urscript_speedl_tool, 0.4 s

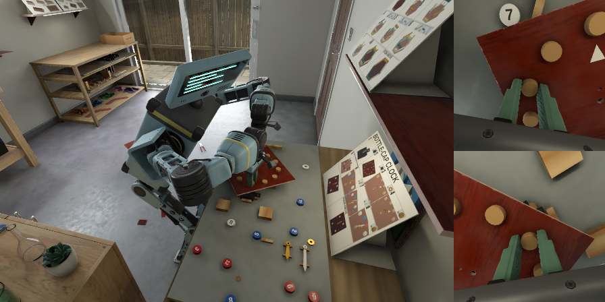R 86 663 704, 0 100 -1, -53 -1 -85, 22. L 126 660 909, -1 100 1, -21 1 -98, 22. Base. Camera 1606, -1 59 81, 100 3 0

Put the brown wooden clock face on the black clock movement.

speedl(in_tool([-0.039, 0.134, 0.004, 0.00, -0.01, 0.71]), a=5) # right
rq_move(232) # right
speedl(in_tool([0.062, 0.133, 0.000, 0.01, 0.01, 0.71]), a=5) # left
rq_move(231) # left
set_base([0.000, 0.000, 0.000])
